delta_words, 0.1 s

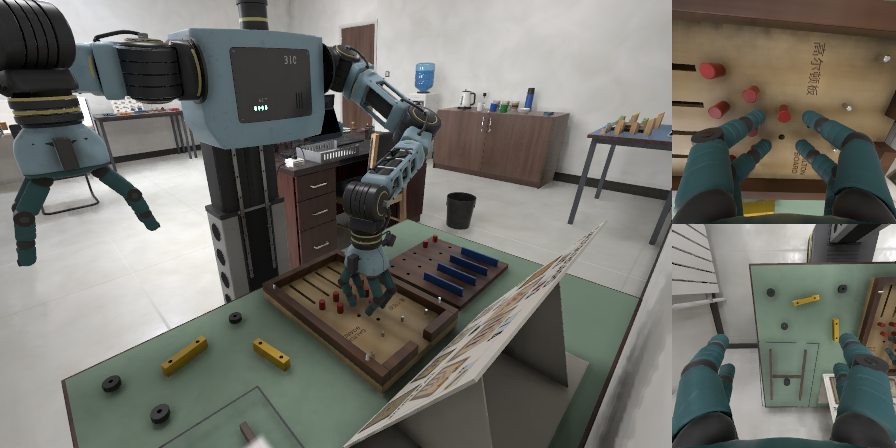R -317 177 383, 0 100 0, 74 0 67, 112, tips 19 -66 131, 19 66 131, -19 66 131, -19 -66 131. L 55 431 562, 2 100 -2, 72 -3 -69, 37, tips 18 26 131, 19 -27 131, -19 -22 130, -19 21 130. Base. Camera 1256, -1 41 91, 100 2 0

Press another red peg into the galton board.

R right 0 tipaway 0i500500500r500500500 L right 17 up 28 away 25 tipaway 0 close 1t500499500i500501501m500497500r500505501 B500500500
